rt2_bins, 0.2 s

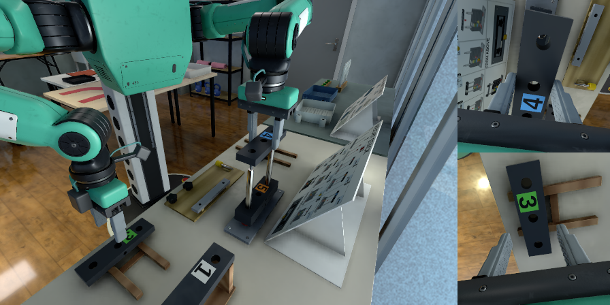R 487 -345 89, 2 -7 -100, 98 18 0, 59. L 625 -26 223, -1 7 -100, -98 -18 0, 45. Base. Camera 875 -399 462, -59 61 -53, 72 70 1

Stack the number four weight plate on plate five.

0 128 128 128 128 128 128 117 128 128 121 128 128 128 180 128 128 128
